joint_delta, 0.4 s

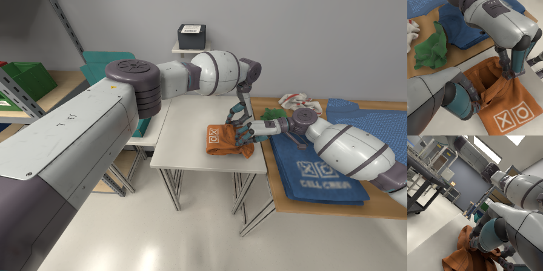R joints 62 56 -45 100 131 -57 -86, 640 -161 70, 9 58 -81, -6 82 57, 0, tips 21 47 154, 30 65 156, 5 60 155. L joints 113 -2 -99 54 96 -84 -34, 774 -133 64, -9 61 -79, 5 79 61, 1, tips 22 -48 152, 30 -69 153, 6 -70 153. Torso joints 433. Base. Head 0 48. Camera 217 0 585, 67 0 -74, 0 -100 0

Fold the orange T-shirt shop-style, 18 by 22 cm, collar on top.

R525515486518494506526500t504533486i498477491m501492495 L508511513516506502503499t500493498i500505498m500502499 T499 B500500500
